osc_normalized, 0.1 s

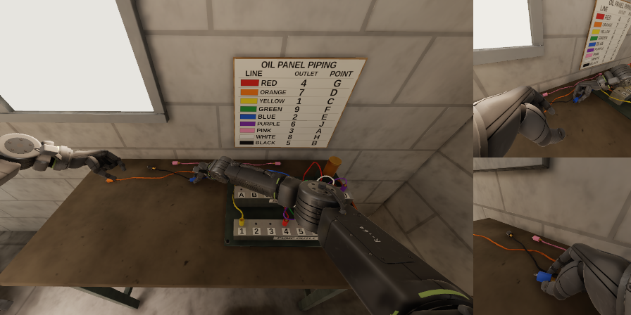R 605 173 28, -10 58 -81, 99 17 0, 4, tips 13 27 104, 14 50 106, 6 37 54, -8 34 49, -18 33 44. L 500 372 177, -18 -62 -76, -98 19 8, 17, tips 13 -19 104, 12 -60 105, 5 -37 62, -8 -34 55, -18 -33 50. Base. Head 0 42. Camera 138 3 569, 74 0 -67, 0 -100 0

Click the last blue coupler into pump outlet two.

[-0.004, -0.013, 0.094, -0.038, -0.029, 0.107, 1.00, 0.000, 0.000, 0.000, 0.000, 0.000, 0.000, 0.000, 0.000, 0.000, 0.000, 0.000, 0.000, 0.000, 0.000, 0.000, 0.000, 0.000, 0.000, 0.000, 0.000, 0.000, 0.58, 0.000, 0.000, 0.000, 0.000, 0.000, 0.000, 0.000, 0.000, 0.000, 0.000, 0.000, 0.000, 0.000, 0.000, 0.000, 0.000, 0.000, 0.000, 0.000, 0.000]
